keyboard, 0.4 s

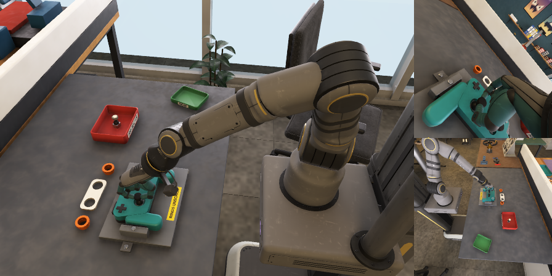R -158 627 435, 0 100 0, -100 0 5, 6, tips 15 25 90, 15 50 92, 6 37 53. Base. Camera 1560, 1 70 72, 100 -1 0

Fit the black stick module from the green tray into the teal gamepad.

> f1 x6
